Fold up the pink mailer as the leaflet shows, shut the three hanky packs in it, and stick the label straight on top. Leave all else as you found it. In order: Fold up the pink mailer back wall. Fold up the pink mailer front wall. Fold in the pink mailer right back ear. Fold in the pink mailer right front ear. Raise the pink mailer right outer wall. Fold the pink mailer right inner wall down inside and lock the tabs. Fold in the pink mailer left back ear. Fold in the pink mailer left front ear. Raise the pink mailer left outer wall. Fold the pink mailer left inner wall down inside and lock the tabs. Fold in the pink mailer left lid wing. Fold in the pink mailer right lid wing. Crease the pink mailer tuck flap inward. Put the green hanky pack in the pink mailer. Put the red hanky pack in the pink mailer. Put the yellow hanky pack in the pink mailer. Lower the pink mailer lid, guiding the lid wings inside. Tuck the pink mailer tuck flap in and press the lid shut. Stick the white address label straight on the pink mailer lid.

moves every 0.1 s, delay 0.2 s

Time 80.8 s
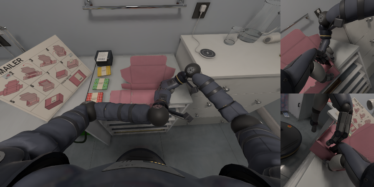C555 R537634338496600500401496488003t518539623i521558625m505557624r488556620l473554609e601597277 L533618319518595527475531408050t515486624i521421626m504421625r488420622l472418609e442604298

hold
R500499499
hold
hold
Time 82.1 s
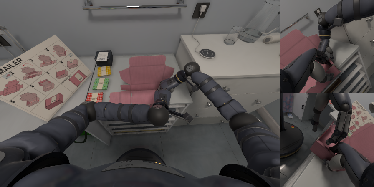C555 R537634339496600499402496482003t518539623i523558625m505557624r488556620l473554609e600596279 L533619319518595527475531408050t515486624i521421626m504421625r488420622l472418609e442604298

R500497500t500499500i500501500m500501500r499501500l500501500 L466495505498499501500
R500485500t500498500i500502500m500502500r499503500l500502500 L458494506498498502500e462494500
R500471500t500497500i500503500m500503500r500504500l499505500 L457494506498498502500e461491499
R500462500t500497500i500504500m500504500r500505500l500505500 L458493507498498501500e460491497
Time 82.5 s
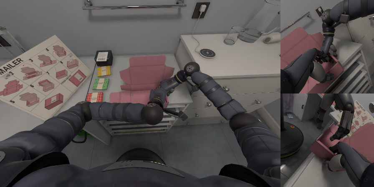C555 R537633339496600499402496482006t518537623i523559626m505558625r487557621l473555609e600595280 L523617321517595525476529407050t515486624i521421626m504421625r488420622l472418609e431602298

R498460500t498487500i499511499m500512500r500512501l498515500 L458494508498499501500e459490494
R488473499500503498500t498479501i499518500m500517501r500518501l500518501 L458497510498499502500e459488492
R477490498501507497500m499515501 L459500512498498502500e459486490
R473500497501508497500i499509500m499510500r500510500l501513499 L460504514498498502500
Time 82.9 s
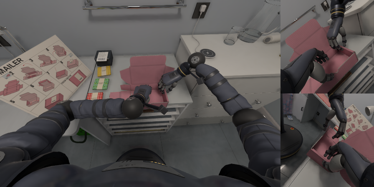C555 R537617339497600500401497483022t517530624i522567625m505566625r487566621l472565610e601591283 L504615324514596523478526406050t515486624i521421626m504421625r488420622l472418609e412598296

R473503497501508497500t499496500l500507499 L461508514498498502500
R477510498501508497500m500502500 L461511515497498502500
R482517498501508497500 L462512516497498502500
R487522498501508497500 L463514517498498501500e469483482
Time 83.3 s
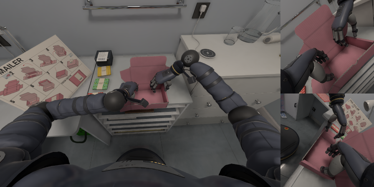C555 R525617338502600501400502495050t516515624i521579625m504579625r487579622l473581609e597593285 L487617330511597520480522405050t515486624i521421626m504421625r488420622l472418609e395592289

R491525499501507497500 L464514518498498501500e472482483
R496526502501507497500 L465511521498498502500
R500524504501507497500 L468507524498499502500
R502520503 L476502527498501500500
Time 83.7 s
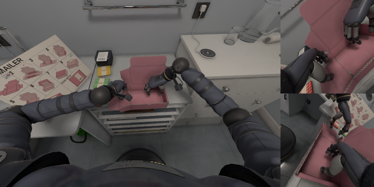C555 R520627337507600502400507507050t515514624i521579625m504580625r487579622l472582609e594597284 L471623338508598517482518403050t515486624i521421626m504421625r488420622l472418609e384584282

R501515501501501500500 L485499527499503499500
R501511501 L495504524500504498500
R501508500 L503511519500506497500
R501508500 L511519509499508497500
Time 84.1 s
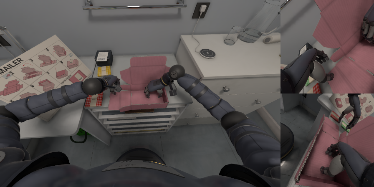C555 R521635339509600503401508512050t515514624i521579625m504580625r487579622l472582609e594599282 L462624349508599514480516403050t515486624i521421626m504421625r488420622l472418609e381580281

L515524498499507496500
L511517477498503496500
L506506459497498496500e489501483
Ri499503501 L511501460497495495500
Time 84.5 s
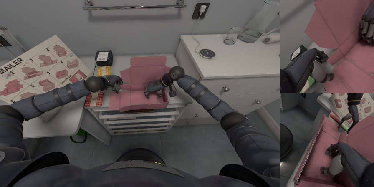C555 R520635339507600503401507512049t515514624i521578625m504579625r487579622l472582609e594599282 L466632351515598511471515405050t515486624i521421626m504421625r488420622l472418609e382584280

L520502470496494495500
L528502481496493496500
R503507500i500504501m500501500 L532502489496493497500i500503500
L533502498496492498500
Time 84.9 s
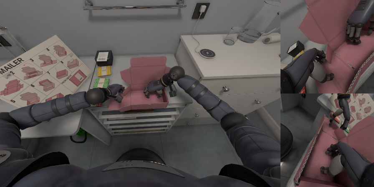C555 R520635339507600503401507512049t515514624i521577625m504579625r487579622l472582609e594599282 L473633335521597508479513403051t515486624i521419626m504421625r488420622l472418609e384589278

Ri500505501 L531502506496492498500
L526502511497493498500i500502499
L520502513498494498500e523509514
L514502513498495498500i501500500e517504511
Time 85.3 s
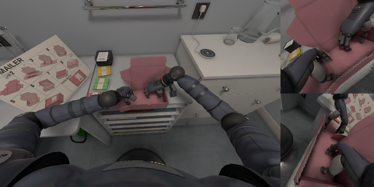C555 R520635339507600503401507512050t515514624i521578625m504580625r487579622l472582609e594599282 L487634335524597505492508401049t515486624i521422626m504421625r488420622l472418609e397598284

Ri500505501 L508502511498496499500i501498500
L503501506
L499500500500501500500
Ri500505501 L490500492502505501500
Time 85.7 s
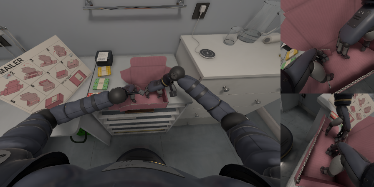C555 R520635339507600503401507512050t515514624i521578625m504580625r487579622l472582609e594599282 L492634339526596505499505400049t515486624i521422625m504421625r488420622l472418609e402600287

L481499486503507502500
Ri500505501 L473499486502508503500
L470499491502509503500
Ri500506500 L469499500503509502500i499499501
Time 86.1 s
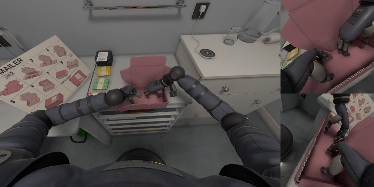C555 R520635339507600503401507512050t515514624i521578626m504580625r487579622l472582609e594599282 L486634335524597506492508401049t515486624i522421625m504421625r488420622l472418609e393596282

L472499505503507502500
L483500505501504501500
hold
Ri501506500
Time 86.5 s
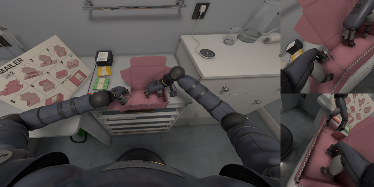C555 R520635339507600503401507512050t515514624i521579625m504580625r487579622l472582609e594599282 L474633334521597508480512403050t515486624i521420626m504421625r488420622l472418609e382588277

L500500501
Ri501506501
R501500499 L496497496503503500500
R502490499 L491492488508507499500
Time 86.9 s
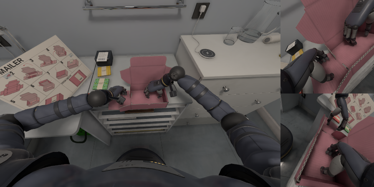C555 R520635339507600503401507512050t515514624i521579625m504580625r487579622l472582609e594599282 L473633334522597507479512403050t515486624i521420626m504421625r488420622l472418609e382588276

R502488501 L488489482511510498500
R502494502i500497499 L489489479512511498500
R501504502i499495499 L491493477512511498500
R501509502 L493496476511511498500
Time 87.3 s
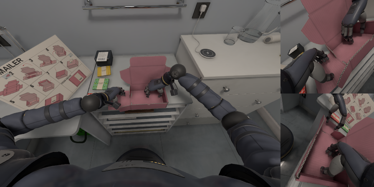C555 R522632339509600503401509512053t515514624i522584626m504580625r487579622l472582609e595598282 L469629328525595518467526409050t515486624i521420626m504421625r488420622l472418609e374582267

R501511501 L499496475511512498500e487484479
R500510500i500499500 L507495475511512498500e492491484
R500508499 L518499482511511498500e501508492
L529505494511510498500
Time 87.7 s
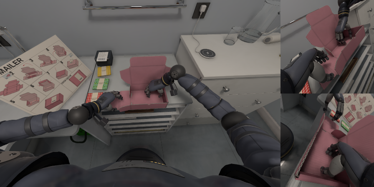C555 R521635340508600503401508512050t515514624i521579625m504580625r487579622l472582609e594599282 L469626317532590530453542422050t515486624i521420626m504421625r488420622l472418609e368575257

L525506514508510498500
Ri501502501 L509502534505511498500
L504499541504511497500
Ri501503501 L510499536503512496500
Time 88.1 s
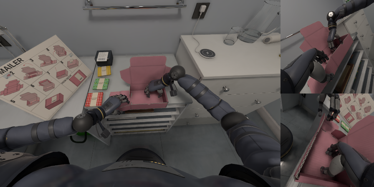C555 R521635340507600503401507512050t515514624i520578625m504580625r487579622l472582609e594599282 L478628320539585535444552435050t515486624i521420626m504421625r488420622l472418609e372582261

L520500527501513495500
Ri501504501 L527501519498514495500
L531503510496514496500
Ri501504501 L533505501495514496500t499498500
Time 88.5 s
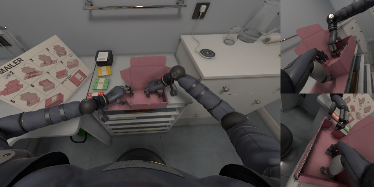C555 R521635340507600503401507512050t515514624i521578625m504580625r487579622l472582609e594599282 L485627333551581529437558449052t515487624i521420626m504421625r488420621l472418609e377582274

L530504492495513496500
Ri501505501 L523503487495512497500
L515502486496510497500t500498500
Ri501505501 L509502488497507498500
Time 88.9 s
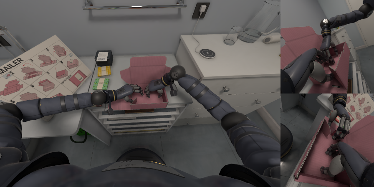C555 R521635340507600503401507512050t515514624i521578625m504580625r487579622l472582609e594599282 L498628331560579512430558458051t514486624i521420626m504421625r488420621l472418609e384579287

L504502494498504499500
Ri501506501 L501501500t501499500
L495499508501495501500t502500500
L486498516504489503500
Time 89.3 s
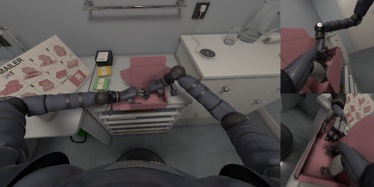C555 R521635340507600503401507512050t515514624i521578626m504580625r487579622l472582609e594599282 L501629327562578503428559463049t514485624i521420626m504421625r488420621l472418609e386578289

Ri501506500 L477497517505486504500
Ri501506500 L470496513505485504500
L468497506505485504500
Ri500507501 L469498497505487504500t500501500
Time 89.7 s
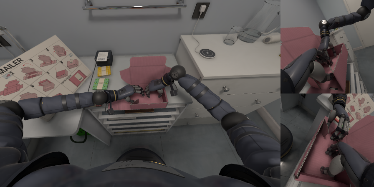C555 R521635340507600503401507512050t515514624i521578625m504580625r487579622l472582609e594599282 L494628333557580517432558455049t515485624i521420626m504421625r488420621l472418609e380580280

L478499494503491503500
hold
L499500501500499500500
Ri501507500
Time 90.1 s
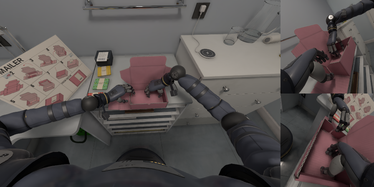C555 R522635340507600503401507512050t515514624i521579626m504580625r487579622l472582609e595599282 L482627333549581531437558447050t515486624i521420626m504421625r488420621l472418609e375583270

L500501501
L499500501500499501500t500503500i500498500m500497500r500497500l500497500
L494496496498497505500t500505500i500495500m500495500r500495500l500496500e494482507
Ri501507501 L487491490495495510500e489466510
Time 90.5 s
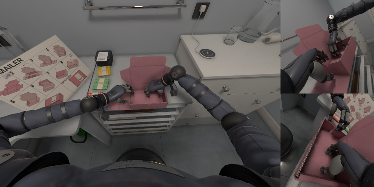C555 R521635340507600503401507512050t515514624i521579625m504580625r487579622l472582609e594599282 L482627333549582531438557447050t515486624i521420626m504421625r488420621l472418609e375583269

L482489489492495514500l500498500e489461510
L481491488489498515500e492461510
L483497487488502514500l500499500e494465509
Ri501508500 L485502487488505513500
